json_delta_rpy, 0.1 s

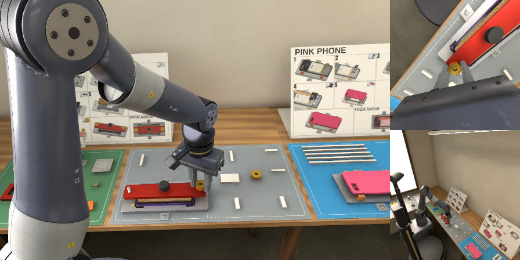R 287 -294 51, -1 1 -100, 63 78 0, 29. Base. Camera -196 -207 596, 79 -13 -60, -20 -98 -4

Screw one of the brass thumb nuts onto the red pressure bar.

{"arm": {"grip": 0.21}}
